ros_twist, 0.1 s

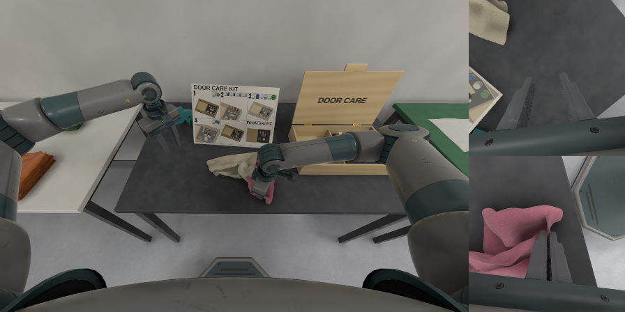R 431 -108 29, 0 0 -100, -88 47 -1, 2. L 584 255 162, 0 0 -100, -77 64 0, 42. Base. Head 0 52. Camera 131 1 682, 61 0 -79, 0 -100 0

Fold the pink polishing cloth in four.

right_twist: {linear: {x: 0.000, y: 0.000, z: 0.000}, angular: {x: 0.00, y: 0.00, z: 0.00}}
right_gripper: {position: 0.000}
left_twist: {linear: {x: 0.000, y: 0.000, z: 0.000}, angular: {x: 0.00, y: 0.00, z: 0.00}}
left_gripper: {position: 0.042}
cmd_vel: {linear: {x: 0.000, y: 0.000}, angular: {z: 0.00}}
head: {pan: 0.00, tilt: 0.00}
